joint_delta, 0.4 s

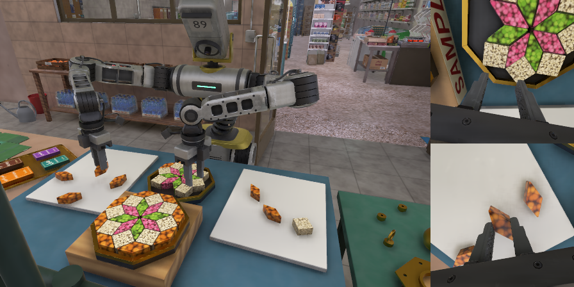R joints 108 51 -111 102 -80 81 -112, 450 -243 76, 0 0 -100, 35 94 0, 26. L joints 106 27 -107 102 -78 78 -34, 423 77 75, 0 0 -100, -96 27 0, 43. Torso joints 366. Base. Camera 1028 349 518, -85 -29 -44, -32 95 0

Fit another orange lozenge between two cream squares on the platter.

R495417530564507494604497 L525681483629475519371500 B500500500
